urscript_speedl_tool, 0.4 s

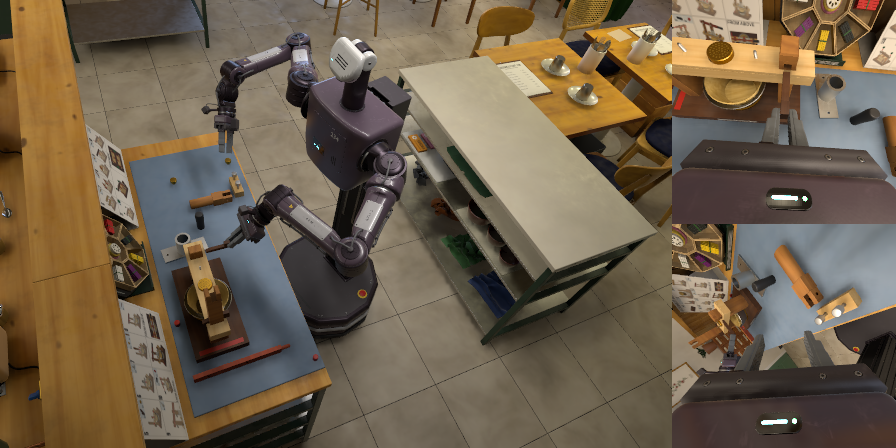R -245 1280 1291, 4 70 -72, 28 68 68, 56. L -173 1304 892, -65 70 -28, -40 0 92, 11. Base. Camera 1490, 11 79 61, 99 -13 0

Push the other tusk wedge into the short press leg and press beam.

speedl(in_tool([0.000, 0.000, 0.000, 0.00, 0.00, 0.00]), a=5) # right
rq_move(126) # right
speedl(in_tool([0.043, 0.001, 0.042, -0.01, 0.02, 0.00]), a=5) # left
rq_move(234) # left
set_base([0.000, 0.000, 0.000])
